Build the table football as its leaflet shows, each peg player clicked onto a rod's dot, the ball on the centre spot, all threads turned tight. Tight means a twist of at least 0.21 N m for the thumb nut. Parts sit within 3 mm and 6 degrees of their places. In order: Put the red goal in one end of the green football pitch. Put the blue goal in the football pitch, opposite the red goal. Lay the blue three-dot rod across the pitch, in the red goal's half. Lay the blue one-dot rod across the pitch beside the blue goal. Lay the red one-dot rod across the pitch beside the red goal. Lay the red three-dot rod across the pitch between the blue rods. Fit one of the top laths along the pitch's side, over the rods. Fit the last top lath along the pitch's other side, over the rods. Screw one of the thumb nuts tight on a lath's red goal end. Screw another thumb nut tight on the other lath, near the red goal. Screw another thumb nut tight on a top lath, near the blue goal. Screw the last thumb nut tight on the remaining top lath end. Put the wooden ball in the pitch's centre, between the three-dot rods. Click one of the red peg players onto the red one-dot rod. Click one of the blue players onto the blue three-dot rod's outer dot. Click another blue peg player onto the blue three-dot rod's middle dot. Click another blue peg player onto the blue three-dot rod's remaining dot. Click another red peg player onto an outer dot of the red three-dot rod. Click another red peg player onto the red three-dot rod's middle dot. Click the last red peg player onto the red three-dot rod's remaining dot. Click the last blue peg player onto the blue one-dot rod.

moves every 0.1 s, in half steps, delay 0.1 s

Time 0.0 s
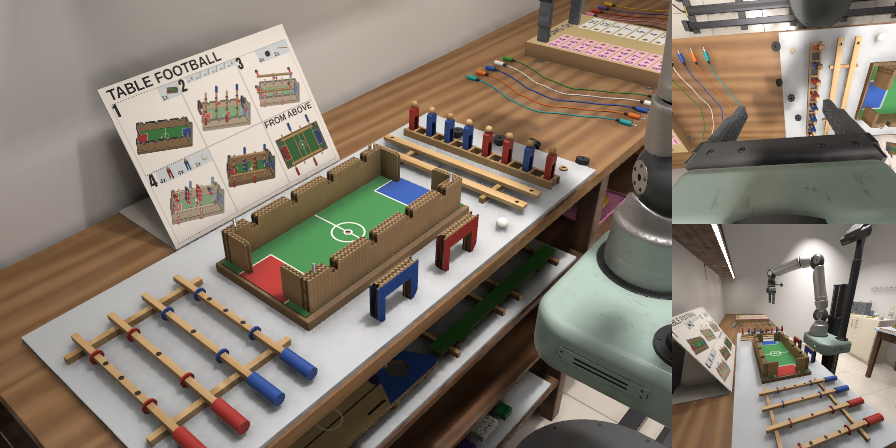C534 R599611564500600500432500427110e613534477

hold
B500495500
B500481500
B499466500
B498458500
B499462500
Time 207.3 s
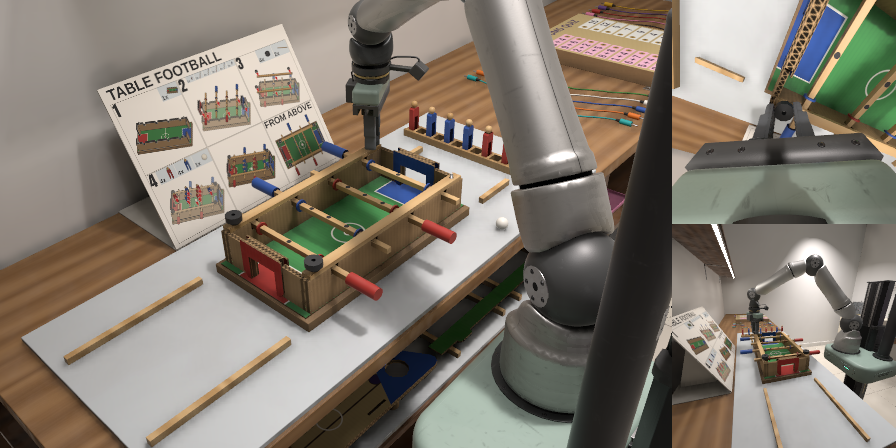C534 R510652538500600500465500406026e542554463

R500500500500610500500
R500500500500608500500
R500500500500608500500
R500500500500610500500
R500500500500610500500
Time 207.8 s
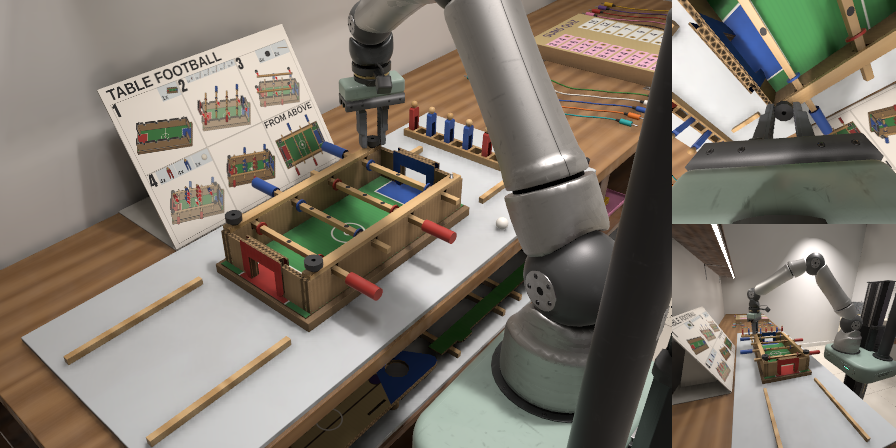C534 R510652538500600500402500483026e535554460

R500500500500610500500
R500500500500610500500
R500500500500610500500
R500500500500608500500
R500500500500608500500
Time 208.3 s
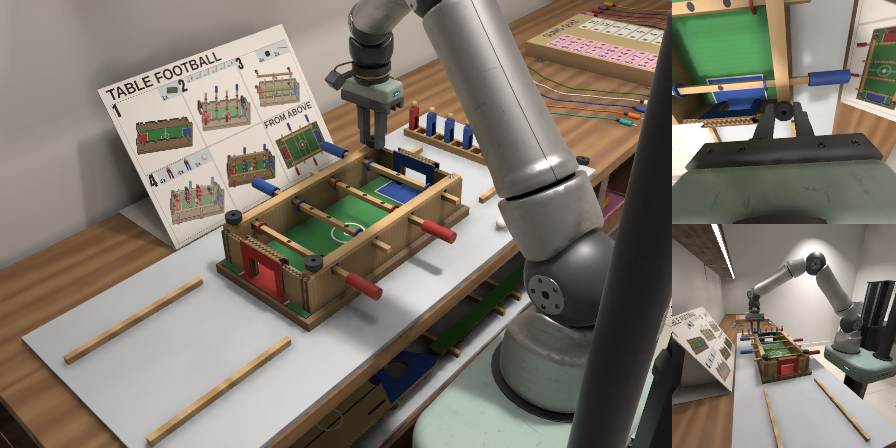C534 R510652538500600500436500577026e527556457

R500500500500610500500
R502500500500612500500
R502500500502606500504
R500500500502574500500
R500500500500540500500
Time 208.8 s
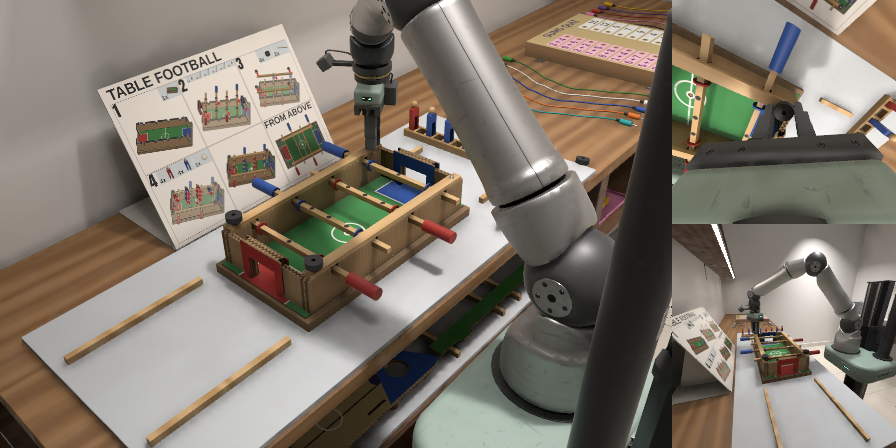C534 R510652538500600500531500595027e519558455

R500500500500516500504
hold
R500500500500502500500
R500500500500502500504
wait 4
R500500500500500500510
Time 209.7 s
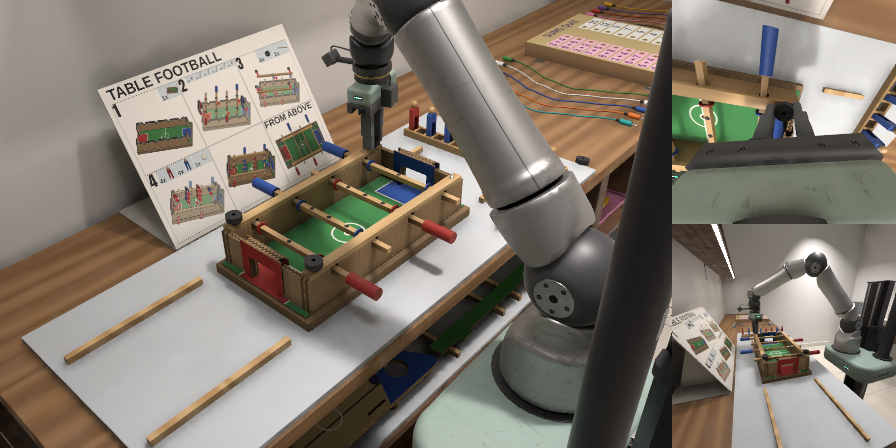C534 R510652538500600500548500588026e518559454

R500500500500500500509
hold
hold
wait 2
R500482500
R506464501500496500500
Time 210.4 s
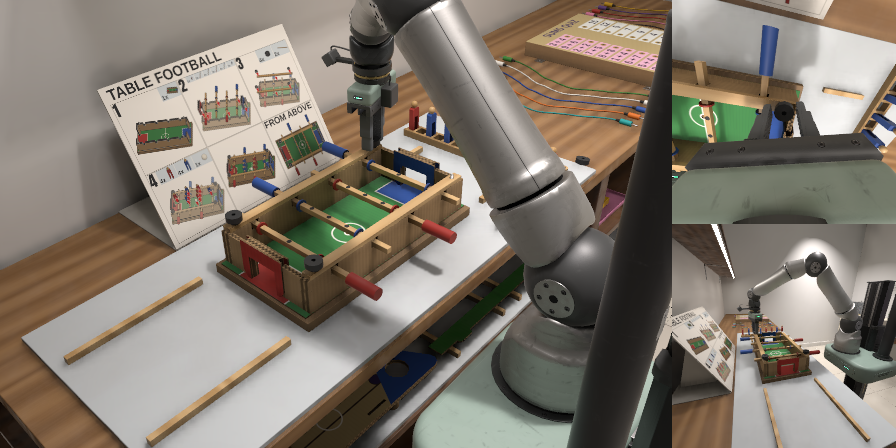C534 R510652538500600500548500588035e518559454

R535462505498474500500
R568474510496448503500
R595490514497428505500
R609504516499416504503
R614512518499412506500
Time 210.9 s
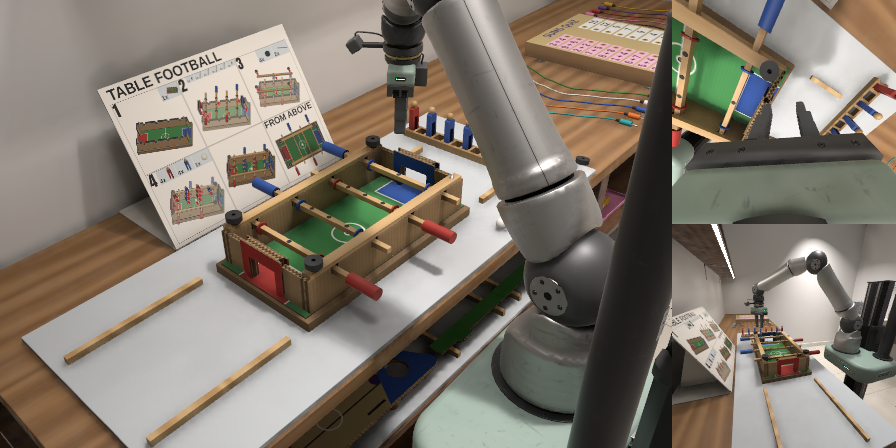C534 R527645540498600498507502600035e528554456

R616514518499412506500
R616512518499410508500
R616512518499410508500
R616512518501410508500
R616512518501410510500
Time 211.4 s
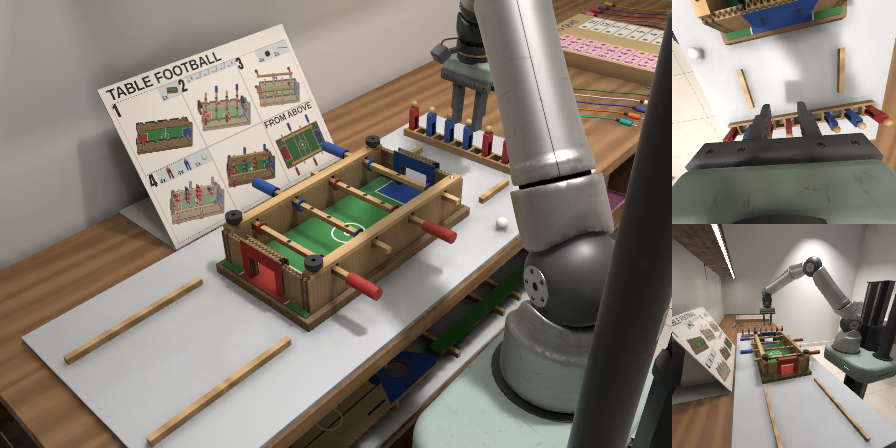C534 R558649545494600494430500571038e547555465

R616512518503412510503
R616514518504412512500
R614512518504410512500
R616514518504412512500
R614514518506412513500
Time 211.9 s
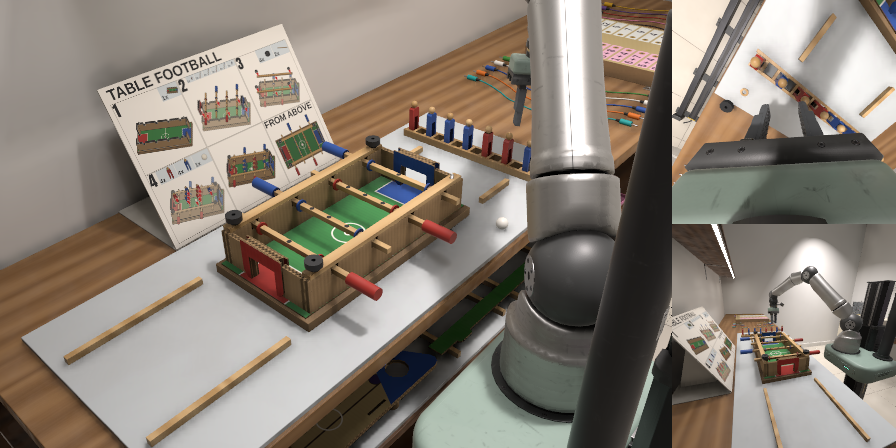C534 R590652550490599490401489494041e568561474

R614518518506414513500
R603530515506422511500
R583542512506436511500
R551544507505460507500
R525538504503480504500
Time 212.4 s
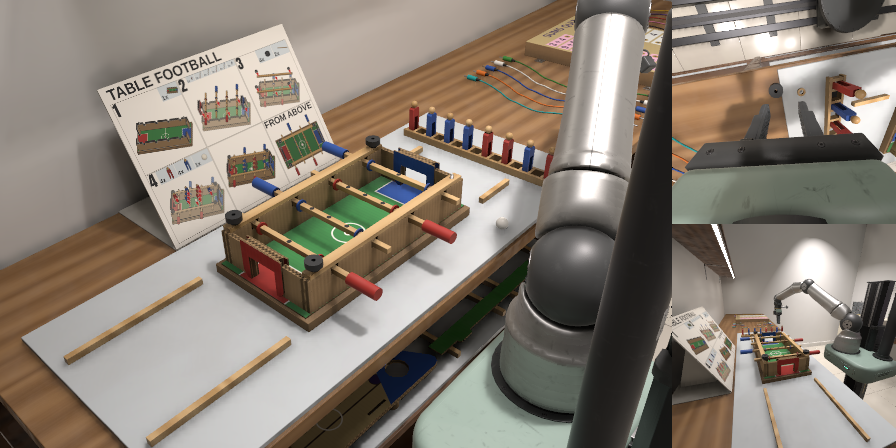C534 R617660554486598486429481432041e589577482

R505520503
hold
R500500498
hold
hold
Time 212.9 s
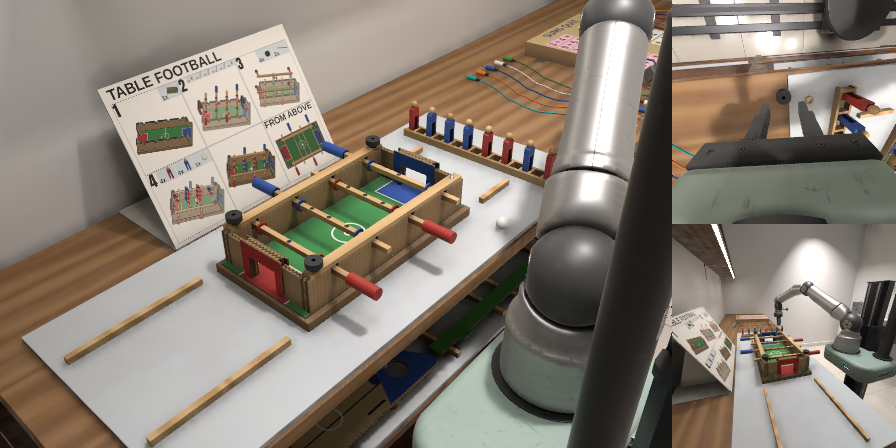C534 R618664555486598486433481428041e592580483

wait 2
R498516498500500498500
R497532496
R495542495
R495544493502500498500
R493538495
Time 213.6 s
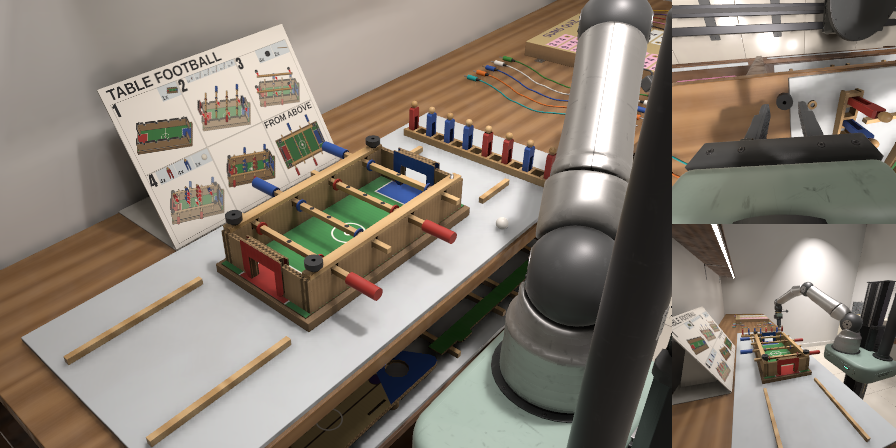C534 R618670554487598486433481428041e592581484

R495524497
R500512498
hold
R500500500
R500500500500500500460
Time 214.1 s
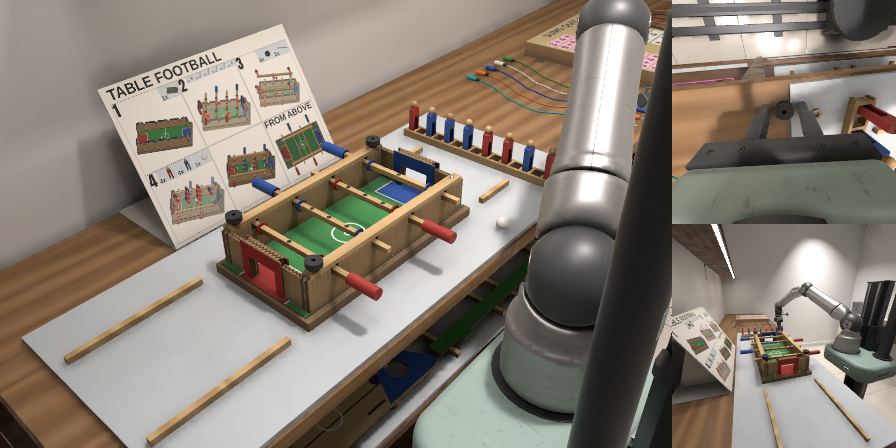C534 R617676553488598487433482428041e592582484

hold
hold
hold
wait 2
R498478500
R493454497500496502500
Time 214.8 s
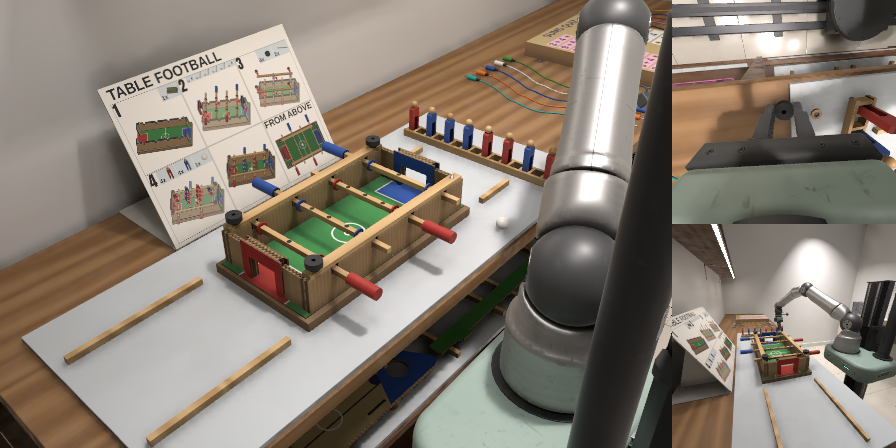C534 R617675553488598487433482428027e592582484

R482428488502484502500
R466414477504472501500
R440412462508452503500
R420428451511436505500
R405450443511426505500
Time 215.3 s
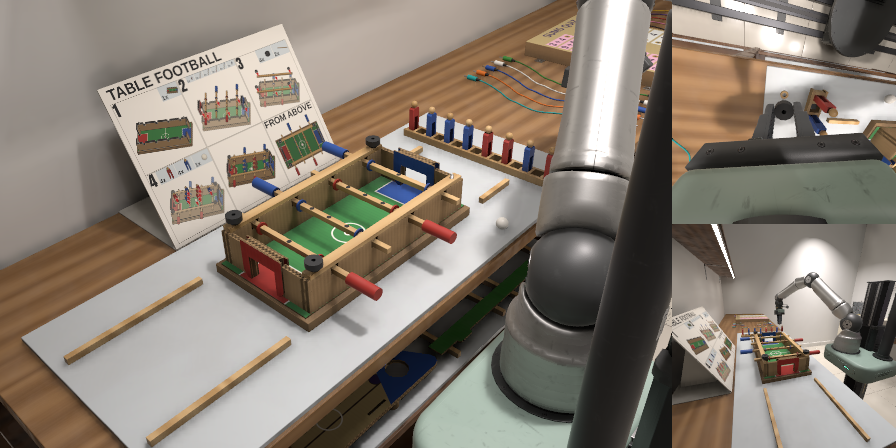C534 R607655546489599489457485411027e587567475

R398466438510420503500
R395476434510416503500
R395480434510414503500
R395482434510414503500
R395482434510414501500
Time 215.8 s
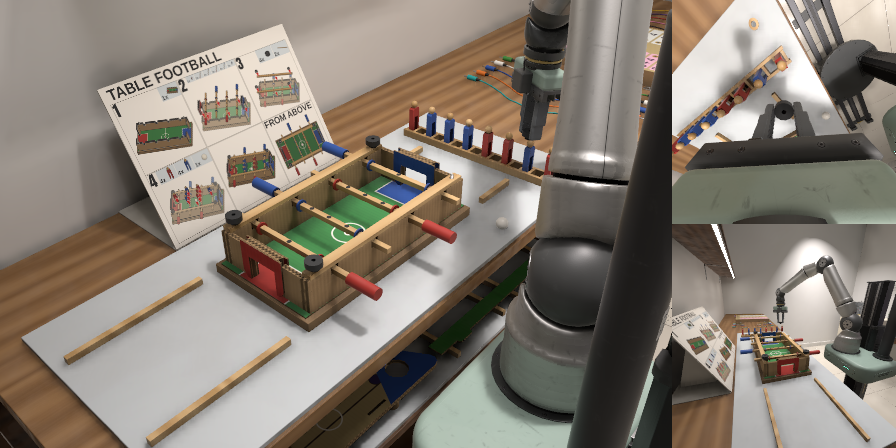C534 R579647529494600494533496406027e577547455

R395482434508414499500
R396482436508416499500
R402482439506422499500
R411484444506428497500
R433488459504446497500
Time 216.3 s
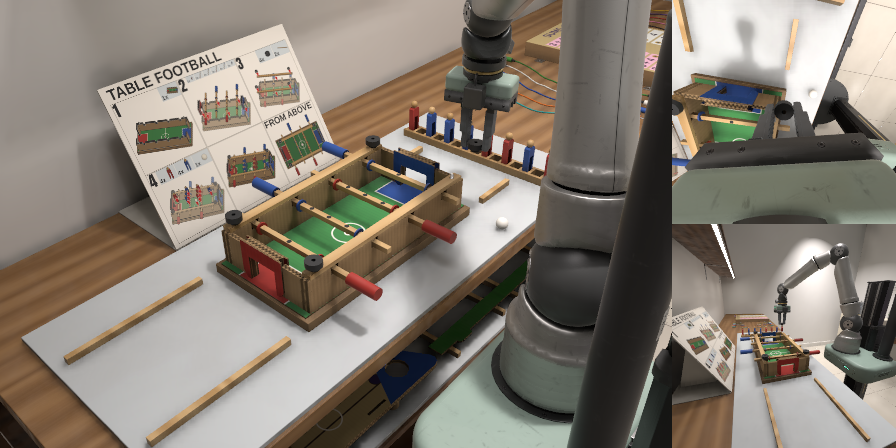C534 R551642512499600499590501457027e567538437

R456492472502464498500
R478498487500482500500
hold
hold
hold
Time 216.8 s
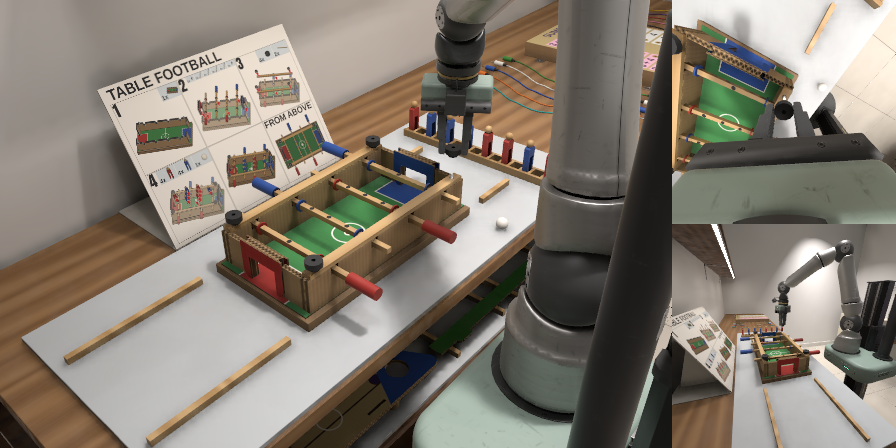C534 R543641506500600500598500479027e564536431

hold
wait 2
R500516500
R500532498
R500536498
R500532498
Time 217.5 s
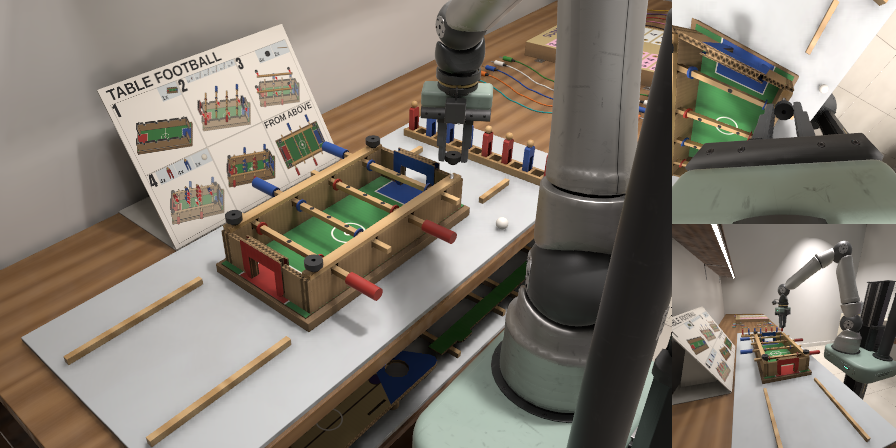C534 R543645506500600500598500479027e564536433

R500526498
R500520500
hold
hold
hold
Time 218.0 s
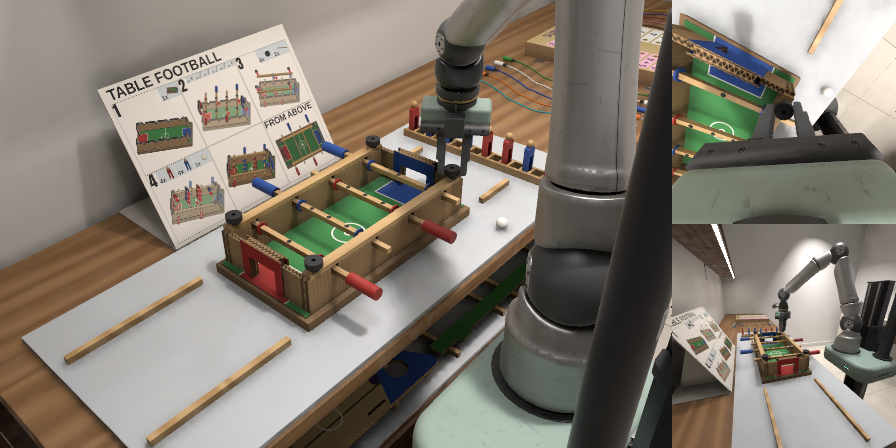C534 R543651506500600500598500479027e565537437

R500500502500550500500
R500500502500600500500
R500500502500616500500
R500500502500618500500
R500500502500618500500
